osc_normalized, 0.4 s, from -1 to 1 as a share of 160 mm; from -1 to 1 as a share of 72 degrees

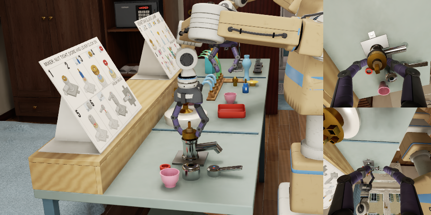R 335 -202 220, -1 57 -82, -100 0 0, 30, tips 0 -24 146, 0 23 147. L 407 126 94, -1 0 -100, -96 27 0, 40, tips 0 28 145, 0 -28 146. Base. Camera 153 1409 589, 24 -92 -30, -97 -24 -5

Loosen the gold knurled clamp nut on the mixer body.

[0.000, 0.000, 0.000, 0.000, 0.000, 0.000, 0.51, 0.000, 0.000, 0.000, 0.000, 0.000, 0.000, 0.000, -0.007, 0.000, 0.001, -0.007, 0.089, 0.61, 0.000, 0.000, 0.000, 0.000, 0.000, 0.000, 0.000, 0.000, 0.000]
